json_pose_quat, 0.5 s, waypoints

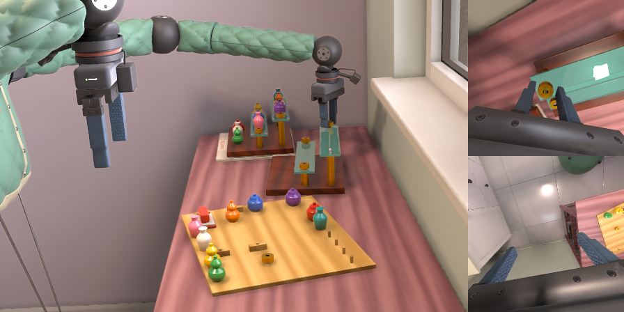R 524 -525 1180, 0 0 -100, 0 100 0, 110. L 915 540 892, 0 0 -100, -59 -80 0, 37. Base. Camera 755 -1461 1463, -6 95 -31, 100 4 -7
{"right": {"position": [0.524, -0.525, 1.180], "rotation": [0.001, 0.000, -1.000, 0.000], "gripper": 0.110}, "left": {"position": [0.915, 0.540, 0.892], "rotation": [0.001, -0.950, 0.313, 0.001], "gripper": 0.037}, "base": [0.000, 0.000, 0.000]}

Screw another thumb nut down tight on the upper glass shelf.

{"left": {"position": [0.916, 0.540, 0.891], "rotation": [0.001, -0.950, 0.313, 0.002], "gripper": 0.008}, "base": [0.000, 0.000, 0.001]}
